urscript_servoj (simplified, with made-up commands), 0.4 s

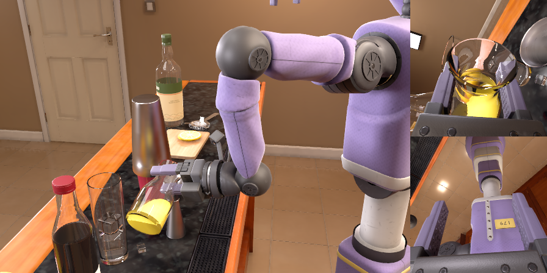R joints 148 -12 -133 41 -17 107 -139, 327 37 456, 0 0 -100, 0 -100 0, 68. L joints -13 109 -76 122 -47 -89 -79, 184 481 161, 78 60 -17, 9 -38 -92, 42. Torso joints 579. Camera -422 791 538, 76 -52 -39, -57 -82 -2
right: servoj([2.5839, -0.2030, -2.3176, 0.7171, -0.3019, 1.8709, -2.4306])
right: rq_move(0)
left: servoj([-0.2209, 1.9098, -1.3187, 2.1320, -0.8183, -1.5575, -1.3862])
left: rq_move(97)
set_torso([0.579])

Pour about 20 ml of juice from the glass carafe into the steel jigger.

right: servoj([2.5829, -0.2034, -2.3179, 0.7160, -0.3022, 1.8713, -2.4310])
left: servoj([-0.2138, 1.9132, -1.3004, 2.1150, -0.7973, -1.5331, -1.4033])
left: rq_move(131)
